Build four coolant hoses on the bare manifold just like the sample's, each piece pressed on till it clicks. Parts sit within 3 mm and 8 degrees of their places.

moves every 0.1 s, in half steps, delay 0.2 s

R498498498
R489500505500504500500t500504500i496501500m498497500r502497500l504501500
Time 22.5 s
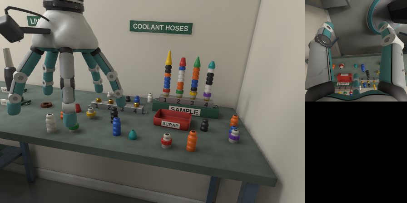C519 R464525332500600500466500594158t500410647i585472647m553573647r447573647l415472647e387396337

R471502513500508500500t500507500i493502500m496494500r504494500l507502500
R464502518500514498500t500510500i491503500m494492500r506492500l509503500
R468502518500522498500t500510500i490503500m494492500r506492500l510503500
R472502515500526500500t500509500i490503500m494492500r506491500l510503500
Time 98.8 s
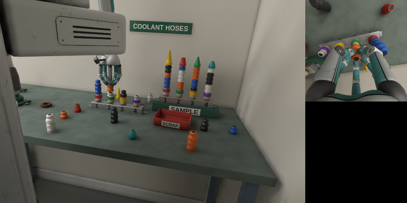C519 R450553476500600500480500598017t500484646i517495646m510514647r490513646l484495647e450404421

R500518498
R502520496i456515450m471461451
R502516496
R500514496
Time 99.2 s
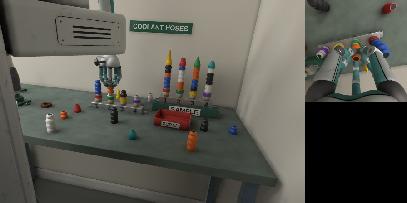C519 R450556476500600500480500598017t500484646i517495646m510514647r490513646l484495647e450406422

R500516496
R500520496
R500530496
R499530494t500534471i456514453m472461450r528462452l547514450
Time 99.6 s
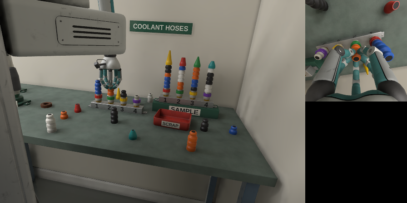C519 R450558476500600501480499598017t500484645i517495646m510514647r490513646l483495647e450408424

R499530494498500498500
hold
hold
R501512494
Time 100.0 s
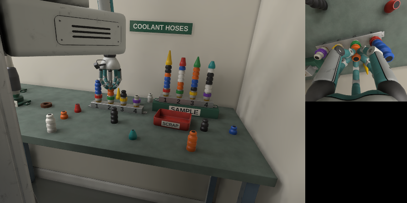C519 R450558476500600501480499598017t500484646i517495646m509513646r490513646l483495647e450408424

R501498494
R502494496
hold
hold
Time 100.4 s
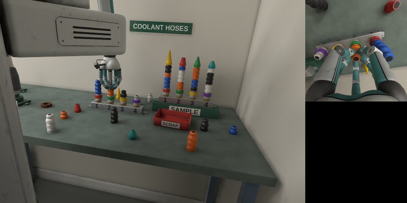C519 R450558476500600501480499598017t500484646i517495646m509513646r490513646l483495647e450408423

Rt500505494i484505488m489484486r510486487l519506486
R500494496t500487496i509497499m506508499r494508499l491497499
Rt500487496
Rt500487495i510498499m505508499r494508499l490498499
Rt500491502i512496501m507510501r493510501l488497501
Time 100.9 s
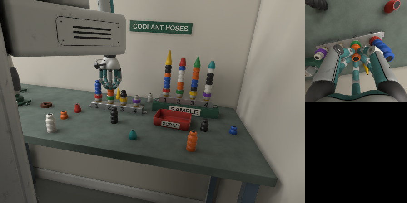C519 R450558476500600500480500598024t500478643i519494645m511515645r488515645l482494645e450407423

Rt500497504i507498501m505507501r496507501l493498501
Rt500501506i503499502m503504502r498504502l497498501
hold
Rm500499501
